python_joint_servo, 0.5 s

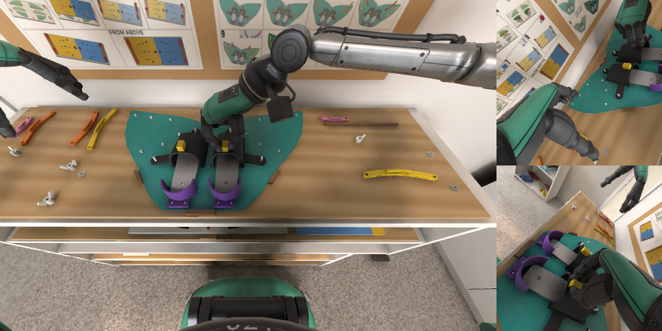R joints 107 35 -93 108 105 -50 -20, 440 54 90, 2 5 -100, 3 100 5, 9, tips 15 33 124, 24 56 126, 7 57 126, -10 43 56, -22 41 51. L joints 26 61 24 121 85 -100 -6, 429 348 190, 0 0 -100, -85 53 0, 96, tips 15 12 123, 21 -106 124, 4 -106 125, -13 -107 122, -28 -104 102. Torso joints 179. Base. Head 0 43. Camera 170 0 391, 58 0 -82, 0 -100 0
right.servo_j([1.861, 0.617, -1.631, 1.893, 1.839, -0.865, -0.357])
right.gripper.move(0.009)
right.move_thumb(0.015, 0.033, 0.124)
right.move_index(0.024, 0.056, 0.126)
right.move_middle(0.007, 0.057, 0.126)
right.move_ring(-0.010, 0.043, 0.056)
right.move_little(-0.022, 0.041, 0.051)
left.servo_j([0.450, 1.070, 0.422, 2.111, 1.492, -1.740, -0.098])
left.gripper.move(0.096)
left.move_thumb(0.015, 0.012, 0.123)
left.move_index(0.021, -0.106, 0.124)
left.move_middle(0.004, -0.106, 0.125)
left.move_ring(-0.013, -0.107, 0.122)
left.move_little(-0.028, -0.104, 0.102)
torso.move(0.179)
base.move(0.000, 0.000, 0.000)
head.move(0.000, 0.748)

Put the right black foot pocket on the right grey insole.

right.servo_j([1.861, 0.617, -1.632, 1.893, 1.837, -0.865, -0.356])
right.gripper.move(0.013)
right.move_thumb(0.015, 0.030, 0.125)
right.move_index(0.024, 0.058, 0.126)
right.move_middle(0.007, 0.059, 0.126)
right.move_little(-0.021, 0.041, 0.051)
left.servo_j([0.451, 1.070, 0.421, 2.111, 1.492, -1.740, -0.098])
head.move(0.000, 0.746)
